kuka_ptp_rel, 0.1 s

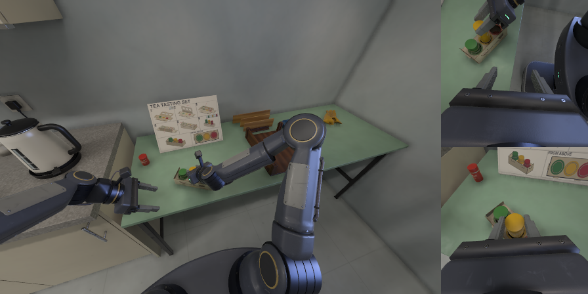R joints 10 42 39 123 44 -42 109, 516 -25 100, 75 29 -60, 36 -93 0, 41. L joints 8 10 1 118 27 54 71, 377 134 157, 6 -67 -74, -100 -9 0, 75. Torso joints 432. Camera 51 -24 671, 70 -21 -69, -29 -96 0

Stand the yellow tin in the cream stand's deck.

R: PTP_REL {A1 0.28, A2 1.47, A3 -0.25, A4 0.06, A5 -1.72, A6 -0.97, A7 0.79}
R: GRIP(33.1)
